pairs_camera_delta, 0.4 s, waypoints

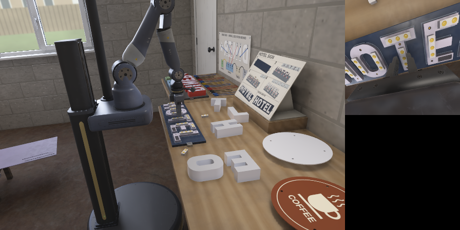R 36 -8 1286, 7 92 38, 15 37 -92, 24. Base. Camera 540, -7 -92 -38

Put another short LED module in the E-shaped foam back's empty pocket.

position x=+136 y=-21 z=+39 rotation rx=+0.2 ry=-1.0 rz=-0.5 grip=+3
